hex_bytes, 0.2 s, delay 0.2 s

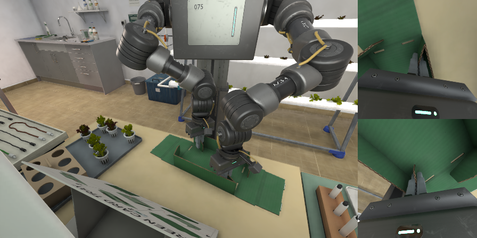R 68 506 553, -1 100 -1, -90 -1 -44, 2. L 139 505 375, 0 100 0, -90 0 -44, 2. Base. Camera 533, -2 55 83, 100 4 0

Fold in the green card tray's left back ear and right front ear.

7D38D87FF7E7809CEAA2C82972680C8047FACE6A2C800800800
